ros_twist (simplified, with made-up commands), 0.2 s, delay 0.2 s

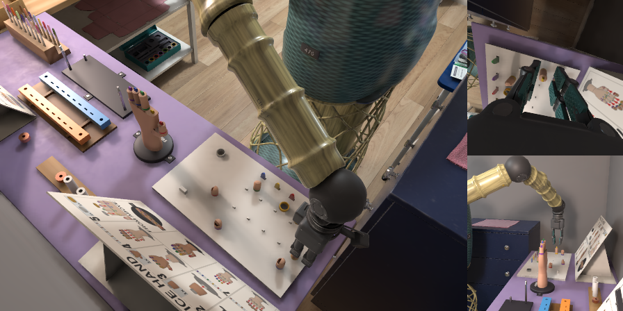R 638 323 910, 0 0 -100, 100 1 0, 28. Camera 952 375 1628, -44 -37 -82, -67 74 2

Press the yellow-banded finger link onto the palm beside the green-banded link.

twist: {linear: {x: 0.001, y: 0.004, z: -0.011}, angular: {x: 0.00, y: 0.00, z: 0.02}}
gripper: {position: 0.028}
